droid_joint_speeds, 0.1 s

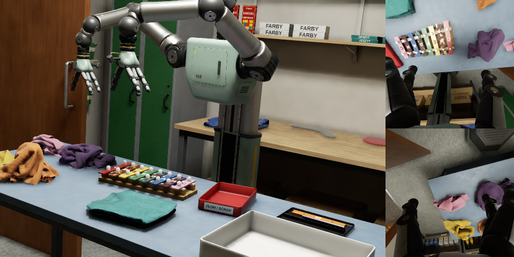R joints -7 123 -4 105 -69 29 22, 413 -537 1076, 0 0 -100, 0 100 0, 126, tips 0 -76 145, 23 100 131, 0 74 147, -23 100 131. L joints 129 -6 -119 72 -71 47 -104, 555 -52 1148, 0 0 -100, 0 -100 0, 126, tips 0 76 145, 23 -103 129, 0 -74 147, -23 -103 129. Torso joints 755. Base. Camera 1764 1395 1380, -73 -66 -19, -68 73 8

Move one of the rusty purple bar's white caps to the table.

[0.00, 0.00, 0.00, 0.00, 0.00, 0.00, 0.00, 0.00, 0.000, 0.000, 0.000, 0.000, 0.000, 0.000, 0.000, 0.000, 0.000, 0.000, 0.000, 0.000, -0.08, 0.14, 0.07, 0.13, -0.04, -0.16, 0.30, 0.00, 0.000, 0.000, 0.000, 0.000, 0.000, 0.000, 0.000, 0.010, 0.000, 0.000, 0.000, 0.000, -0.001, 0.000, 0.000, 0.00]
